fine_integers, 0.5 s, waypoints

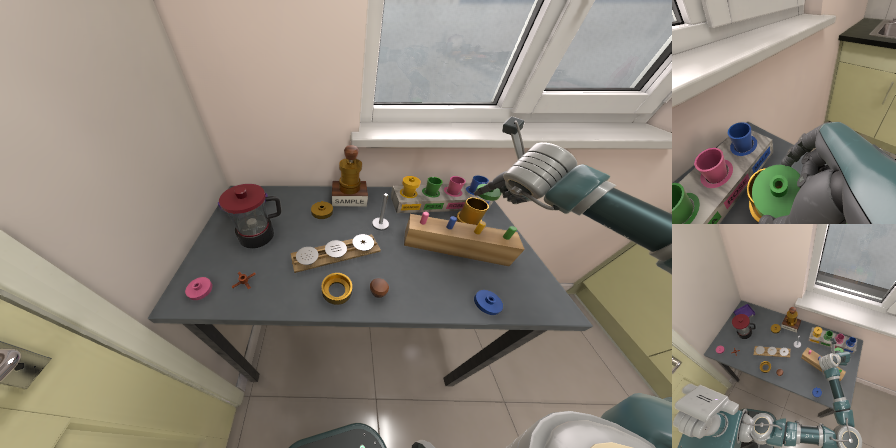R 516 -532 169, 60 2 -80, 5 -100 0, 35, tips 14 11 125, 15 79 125, 7 44 70, -10 40 62, -21 40 56. Base. Head -13 44. Camera 132 -24 518, 70 -16 -70, -22 -97 0
51583,-53192,16871,-29706,-731,-9868,3534,1448,1124,12459,1504,7950,12525,656,4366,6980,-993,4049,6211,-2146,3970,5606,0,0,0,-2260,7687

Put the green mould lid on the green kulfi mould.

63443,-50389,14514,-29228,-2645,-9724,2012,1541,1634,12462,1501,7458,12527,636,4364,6855,-993,4148,6109,-2057,3924,5659,3,3,1,-2257,7687
